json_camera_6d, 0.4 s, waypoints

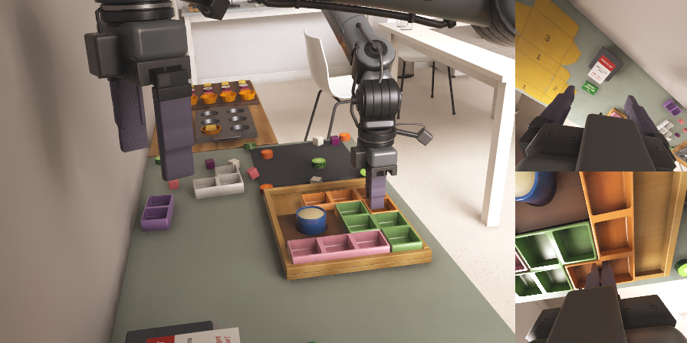R 231 57 1012, 7 91 41, -12 -40 91, 8. L -101 -20 499, 4 93 36, -56 -28 78, 94. Base. Camera 517, -7 -91 -41
{"right": {"position": [0.231, 0.057, 1.012], "rotation": [-0.991, 0.109, -0.078, -0.116, -0.403, 0.908], "gripper": 0.008}, "left": {"position": [-0.101, -0.020, 0.499], "rotation": [-0.826, 0.232, -0.514, -0.562, -0.278, 0.779], "gripper": 0.094}, "base": [0.000, 0.000, 0.000]}

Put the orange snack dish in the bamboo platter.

{"right": {"position": [0.232, 0.058, 1.012], "rotation": [-0.991, 0.108, -0.078, -0.116, -0.405, 0.907], "gripper": 0.019}, "left": {"position": [-0.101, -0.020, 0.499], "rotation": [-0.826, 0.231, -0.514, -0.562, -0.278, 0.779], "gripper": 0.094}, "base": [0.001, 0.000, 0.000]}
